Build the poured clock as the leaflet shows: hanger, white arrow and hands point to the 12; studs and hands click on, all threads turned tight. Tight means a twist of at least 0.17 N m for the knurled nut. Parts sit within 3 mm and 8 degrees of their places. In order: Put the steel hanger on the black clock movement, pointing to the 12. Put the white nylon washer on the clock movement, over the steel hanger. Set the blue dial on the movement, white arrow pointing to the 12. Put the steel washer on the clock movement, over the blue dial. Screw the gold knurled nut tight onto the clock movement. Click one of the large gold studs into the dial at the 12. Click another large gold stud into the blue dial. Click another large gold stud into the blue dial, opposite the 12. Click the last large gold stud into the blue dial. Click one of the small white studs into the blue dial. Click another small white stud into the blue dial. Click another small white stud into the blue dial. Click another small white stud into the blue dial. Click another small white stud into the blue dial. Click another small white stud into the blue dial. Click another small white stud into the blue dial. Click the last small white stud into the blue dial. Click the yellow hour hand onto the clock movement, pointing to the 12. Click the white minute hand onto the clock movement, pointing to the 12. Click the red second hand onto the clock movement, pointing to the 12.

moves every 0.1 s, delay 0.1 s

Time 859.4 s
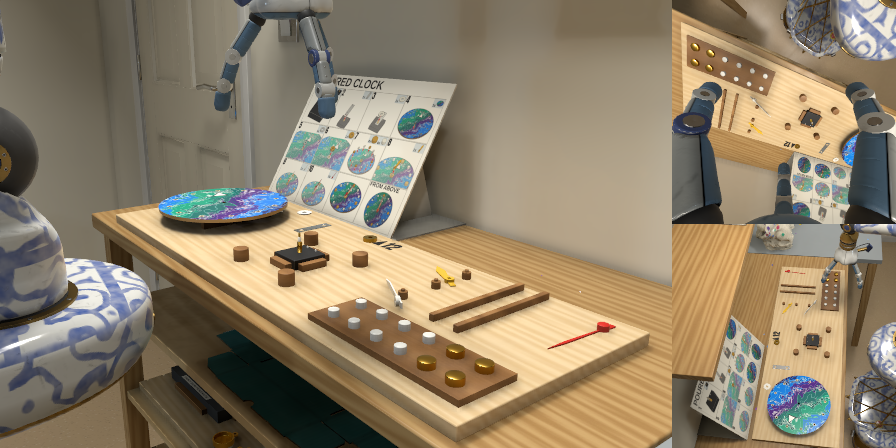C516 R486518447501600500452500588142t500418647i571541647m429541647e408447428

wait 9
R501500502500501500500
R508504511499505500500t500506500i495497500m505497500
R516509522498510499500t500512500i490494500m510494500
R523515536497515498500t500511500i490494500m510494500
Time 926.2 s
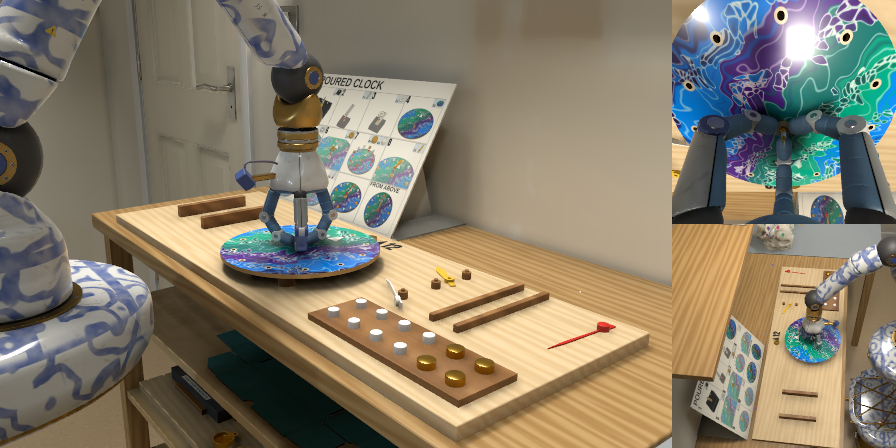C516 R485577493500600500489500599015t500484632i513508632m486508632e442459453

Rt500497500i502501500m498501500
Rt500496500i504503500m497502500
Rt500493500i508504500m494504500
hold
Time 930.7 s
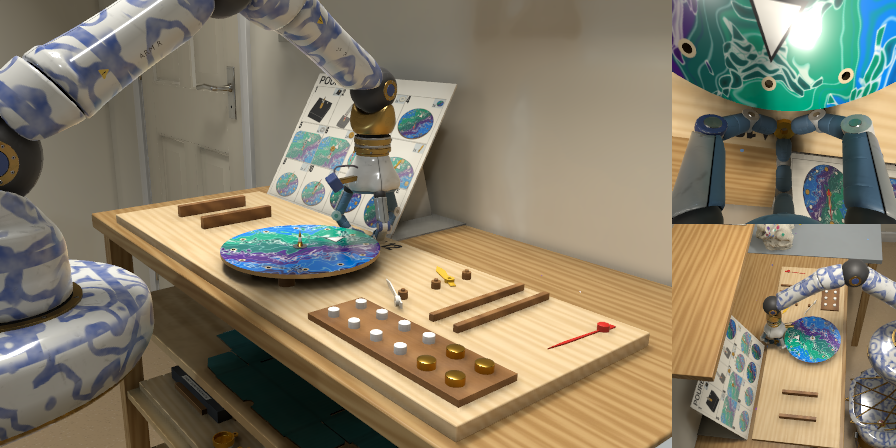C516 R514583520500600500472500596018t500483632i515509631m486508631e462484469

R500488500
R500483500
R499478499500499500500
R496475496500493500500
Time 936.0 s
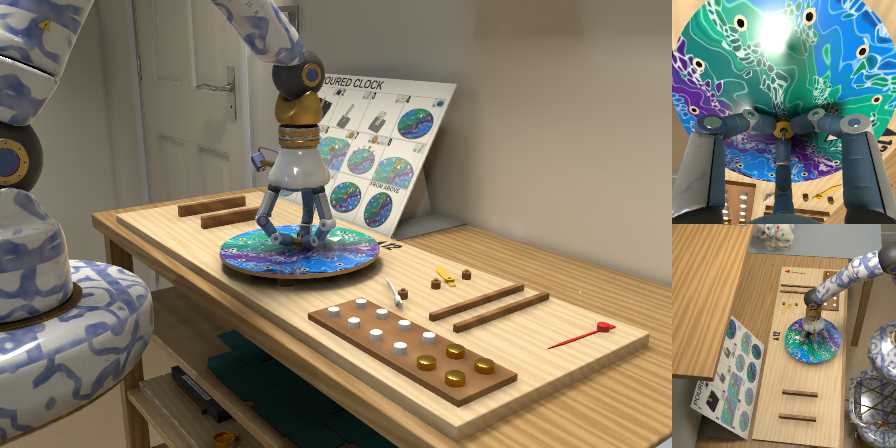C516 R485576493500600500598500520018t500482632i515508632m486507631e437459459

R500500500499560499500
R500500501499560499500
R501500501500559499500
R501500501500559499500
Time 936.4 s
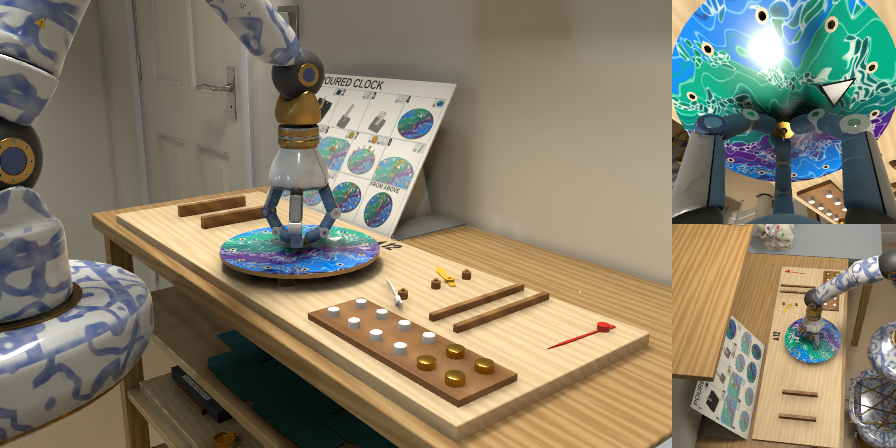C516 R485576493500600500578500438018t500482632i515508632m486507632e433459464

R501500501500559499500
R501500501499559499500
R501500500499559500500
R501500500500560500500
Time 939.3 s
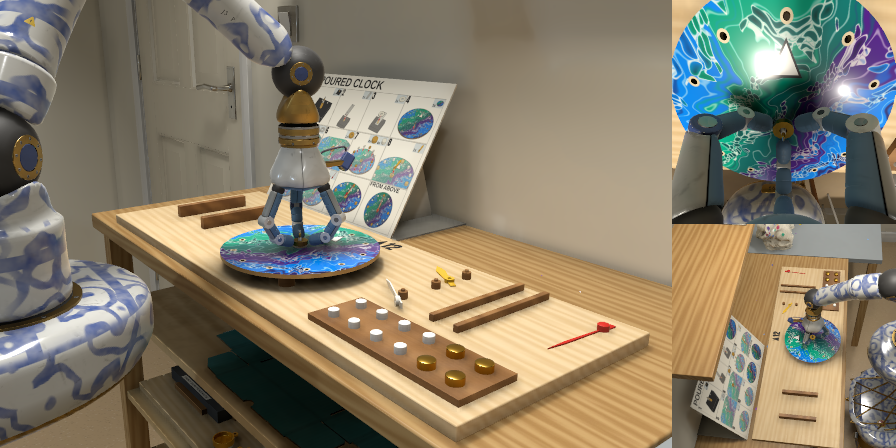C516 R485576493500600500527500404028t500477633i519511632m481510632e423464477

R499499500501441500500m499501500
R500499500500441500500
R500500500500441501500
R500500500500441501500
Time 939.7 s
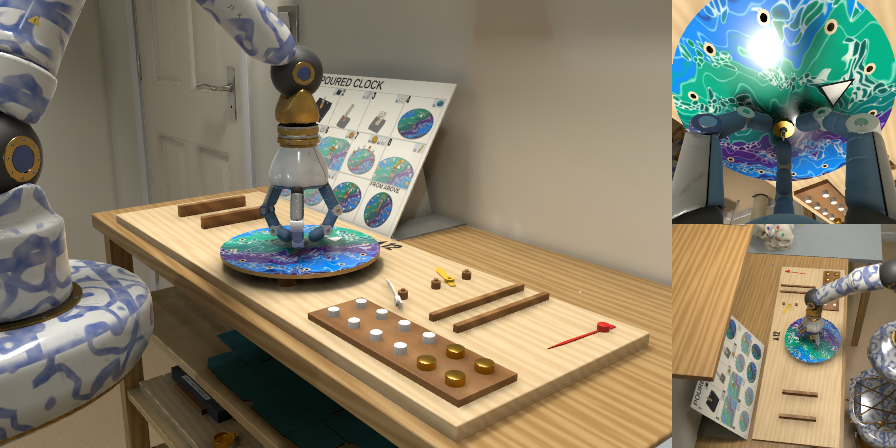C516 R485576493500600500591499459030t500477633i520511633m480511632e427461470

R500500500501441501500
R500500500501440501500
R500500500500441501500e507498491
R500500500500441500500
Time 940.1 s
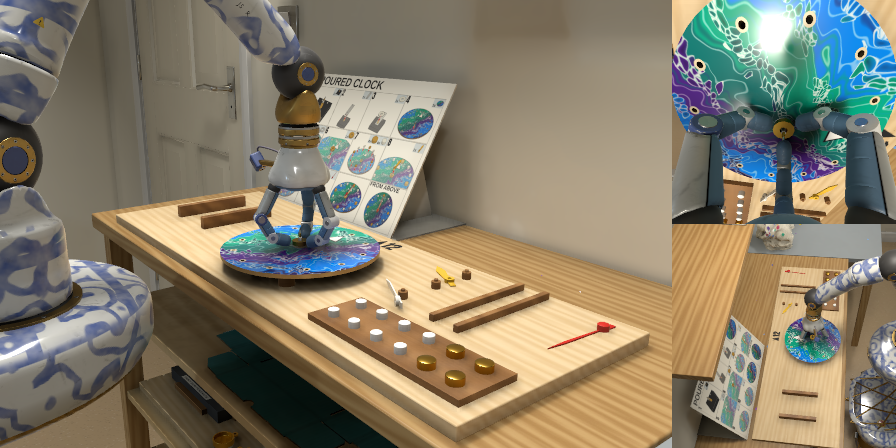C516 R485576493500600500590500543030t500477633i520511633m480512632e432459464

R500500500501441500500
R500500499501441501500
R500499499500440501500
R500499500500440500500
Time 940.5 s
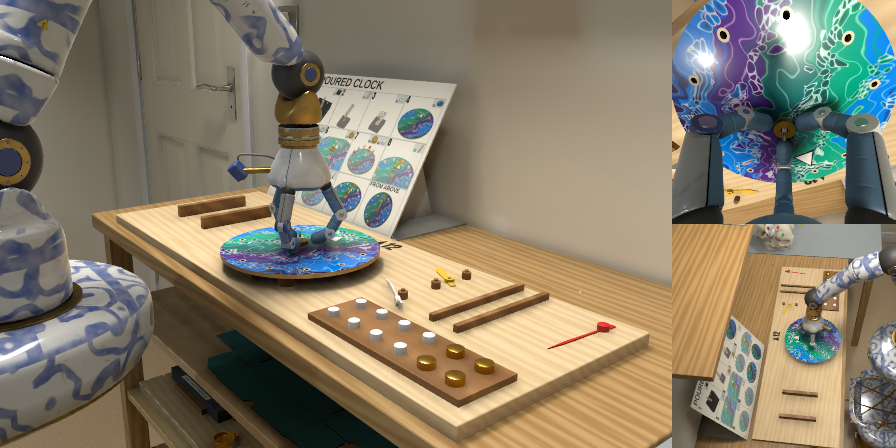C516 R485576493500600500525500597030t500477633i520511633m480512632e435459460

R500500500500441500500
R499500500500441501500
R499500500501441501500
R500500500501441501500e507500492
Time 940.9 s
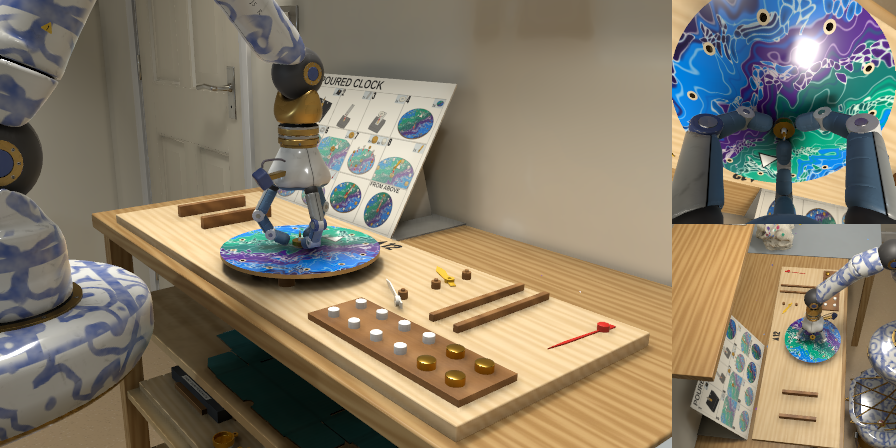C516 R485576493500600500442500581030t500477633i520511633m480512632e439458456

R500500500501441500500
R500500500501441500500
R500500500501441500500
R500500500500440500500
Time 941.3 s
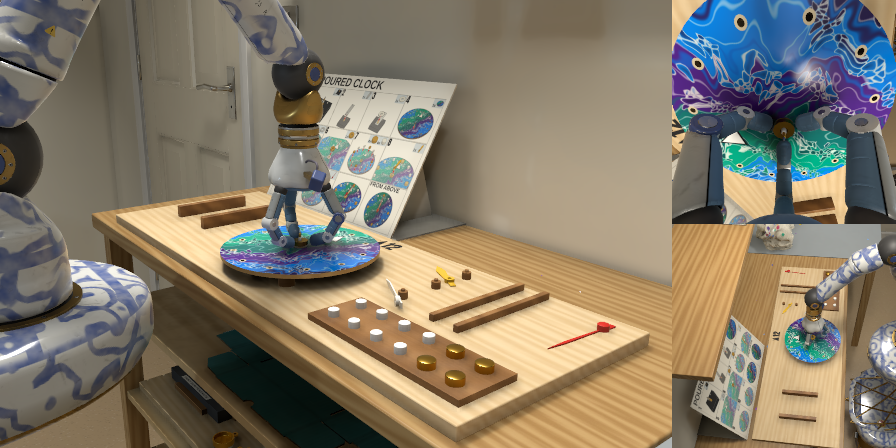C516 R485576493500600500400500508030t500477633i520511633m480512632e442459452

R500500500500441500500
R500500500501445501500e514503485
R500499500501465501500
R500499500500487500500
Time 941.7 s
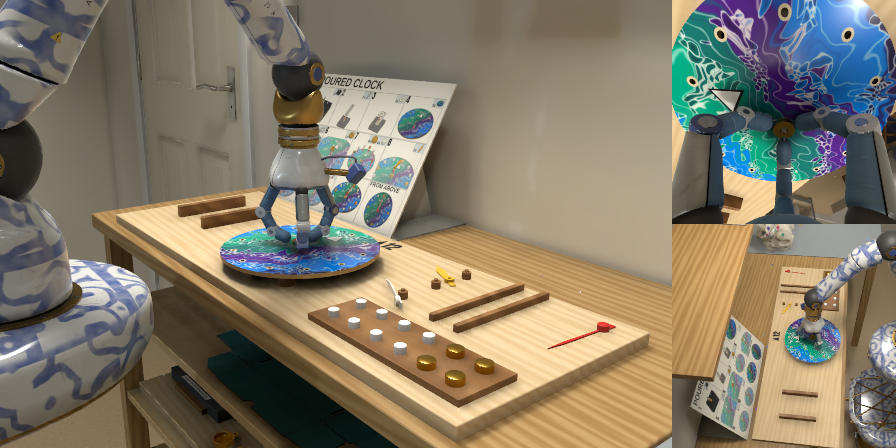C516 R485576493500600500426500433030t500477633i520511633m480512632e447460447

hold
R500500500500500500500
hold
hold
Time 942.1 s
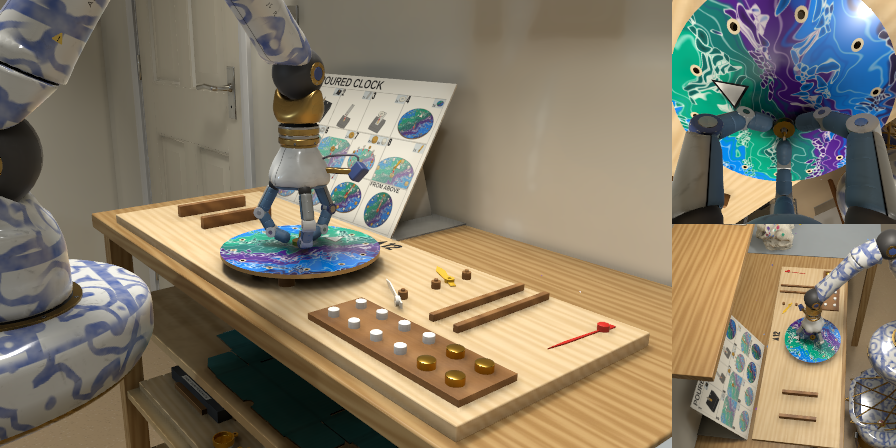C516 R485576493500600500429500429030t500477633i520511633m480512632e448460446

R500500500t500503500i497499500m502499500e503501496
R501501499t500505500i495497500m504498500e505502494
Rt500505500e505502495
R500501500500504500500t500504500i495497500m504498500
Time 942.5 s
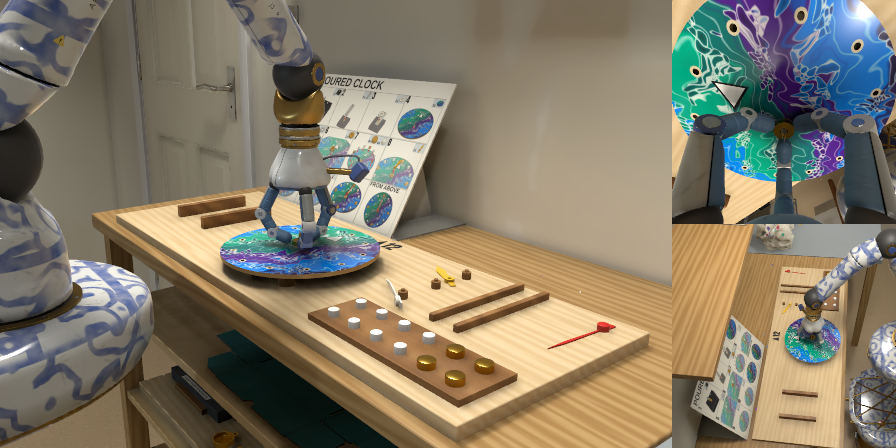C516 R486576493500600500429500430023t500481633i517510633m482510632e449460444

R500500500500524500500t500499500i495497500m504498500
R500500500500546500500t500499499i499499499m500499499
R500500500500557499500t500502498i496498496m503497497
R500500501499559499500t500505497i492497494m507495495
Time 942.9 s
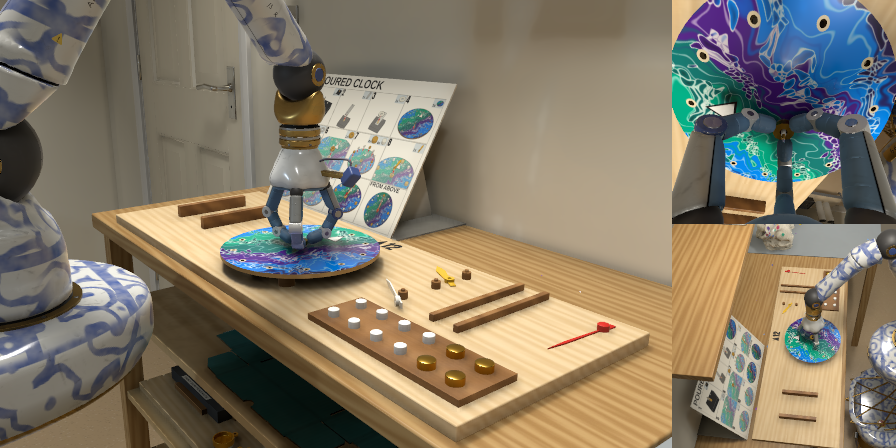C516 R486576493500600500406500467020t500481632i515507633m484510633e448460446

R500500501499560500500t500506497i490496494m509494495
R501500501499560500500m508495495
R501500500499559500500
R501500501499559499500
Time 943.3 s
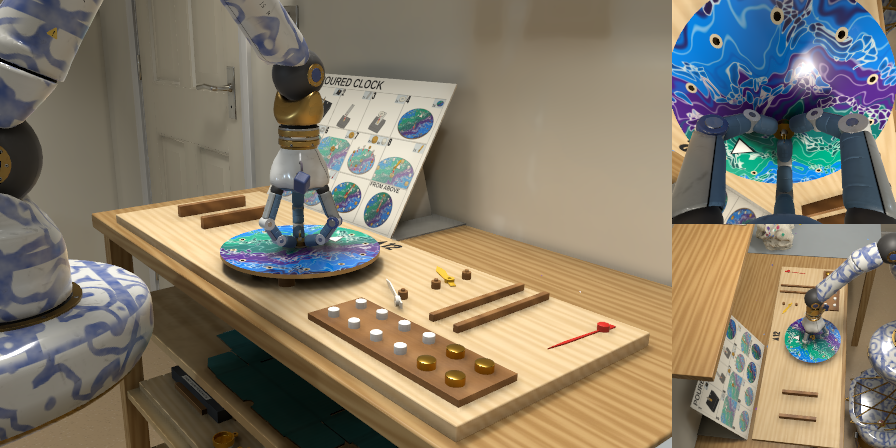C516 R485576493500600500414500551018t500484631i515507632m485510632e444459450

R501500501499560499500
R501500500500560499500
R502500500500559500500
R502500500500559500500
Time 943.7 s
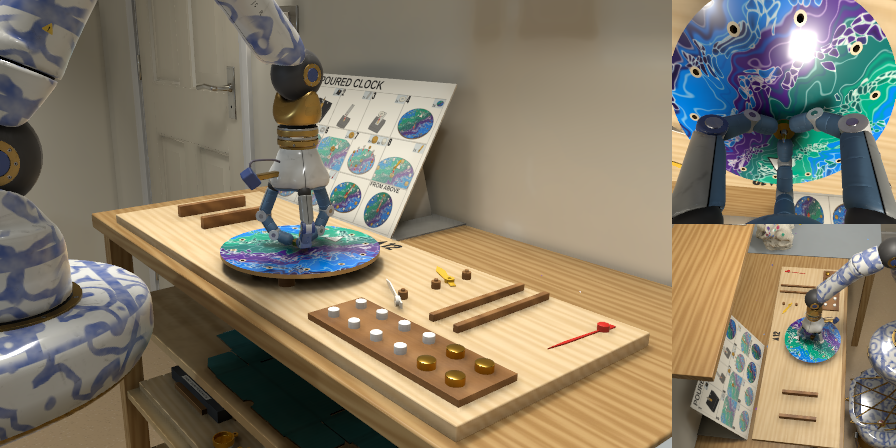C516 R485576493500600500484500599018t500484631i515506632m485510632e440458454

R502500500499560500500
R502500500499560499500
R502500500499560499500
R502500499500559499500
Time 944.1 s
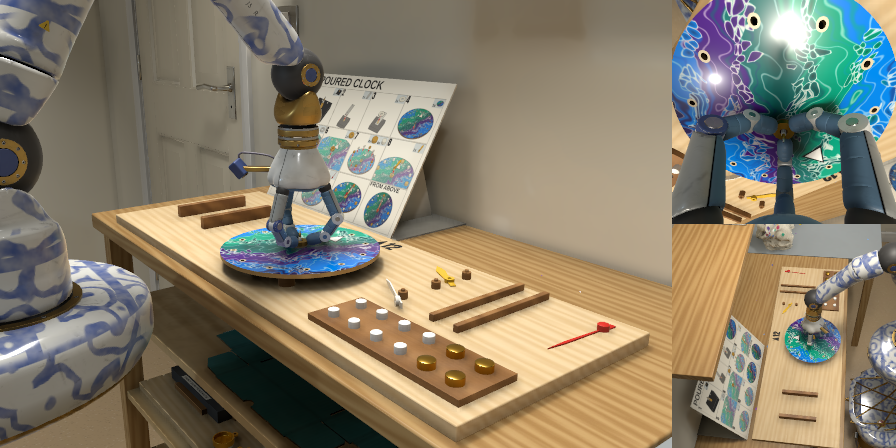C516 R485576493500600500566500576018t500483632i515506632m485510632e437459459

R502500499500559500500
R502500499500559500500i489498493m507495495
R501500499499560500500
R501500499499560499500
